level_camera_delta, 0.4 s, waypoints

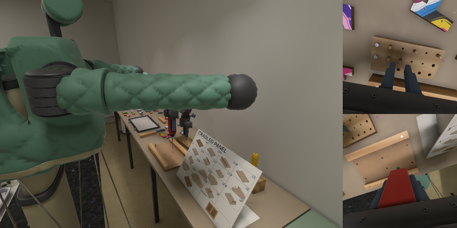R -10 467 995, -1 100 -1, 33 0 -94, 42. L 88 639 1222, -1 100 -1, 45 0 -89, 20. Base. Camera 1515, -1 36 93, 100 3 0

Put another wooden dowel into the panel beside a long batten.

R499499500500500500490 L503531501502500499500 B500500500
